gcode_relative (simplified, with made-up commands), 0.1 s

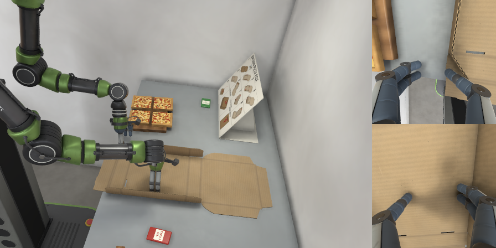R 522 10 839, 5 -1 -100, -1 -100 1, 89, tips 0 -53 146, 12 52 147, -12 54 147. L 357 198 858, 14 16 -98, -1 -99 -16, 45, tips 0 30 144, 12 -33 146, -12 -32 145. Base. Camera 599 -809 1828, 1 77 -64, 99 6 9

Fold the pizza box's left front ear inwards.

T1 G91 G1 X0.0 Y0.0 Z0.0 A0.0 B0.0 C0.0 S88.3
T2 G91 G1 X8.2 Y-7.3 Z-3.1 A-2.4 B0.0 C0.2 S43.6
T2 M100 (thumb) 0.0 -2.6 -0.3
T2 M100 (index) 0.0 2.0 -0.5
T2 M100 (middle) 0.0 2.0 -0.5
